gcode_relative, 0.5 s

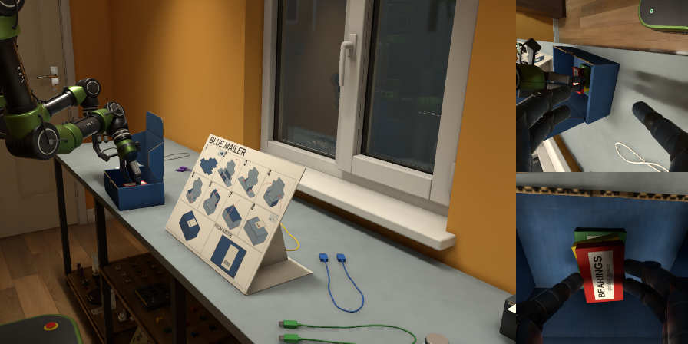R 449 8 53, 19 2 -98, -13 99 0, 40, tips 0 -28 145, 12 30 146, -12 29 146. L 387 224 137, 6 -76 -64, -4 64 -77, 66, tips 0 42 145, 12 -41 147, -12 -41 146. Base. Camera 75 -1503 533, 47 84 -28, 87 -48 2

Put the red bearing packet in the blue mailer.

T1 G91 G1 X0.1 Y-0.2 Z-0.4 A0.0 B0.0 C0.0 S51.2
T1 M100 (thumb) 0.0 -10.5 0.5
T1 M100 (index) 0.0 7.6 0.3
T1 M100 (middle) 0.0 7.6 0.3
T2 G91 G1 X0.0 Y0.0 Z0.0 A0.0 B0.0 C0.0 S66.3
